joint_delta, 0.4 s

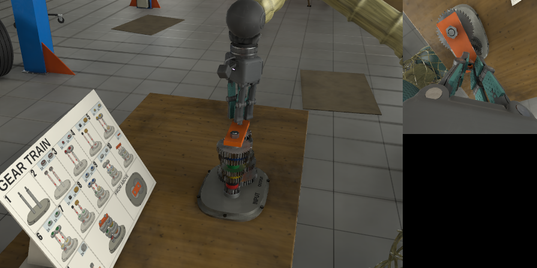R joints 121 31 74 107 -65 -83 -146, 661 -14 216, 0 1 -100, 60 -80 -1, 15. Torso joints 510. Base. Camera 656 968 688, 9 -87 -48, -99 -11 1

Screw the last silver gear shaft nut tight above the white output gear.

R495500494503494508501492 B500500500
